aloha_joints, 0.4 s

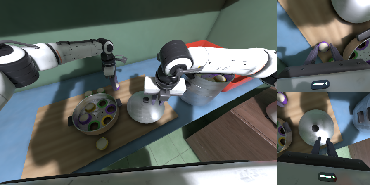R joints 89 34 -84 125 -99 97 -83, 386 -108 124, 20 -3 -98, -14 -99 0, 24. L joints 93 13 -109 54 104 -77 -51, 595 120 40, 0 0 -100, -100 0 0, 52. Torso joints 385. Base. Head -4 50. Camera 147 -5 489, 64 -4 -77, -7 -100 0
[1.629, 0.222, -1.906, 0.942, 1.816, -1.349, -0.890, 0.41, 1.561, 0.598, -1.461, 2.178, -1.722, 1.691, -1.445, 0.19, 0.385, 0.000, 0.000, 0.000, -0.070, 0.873]

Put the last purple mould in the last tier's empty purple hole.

[1.633, 0.225, -1.904, 0.948, 1.816, -1.352, -0.881, 0.33, 1.561, 0.597, -1.461, 2.178, -1.722, 1.691, -1.445, 0.19, 0.385, 0.000, 0.000, 0.000, -0.070, 0.873]
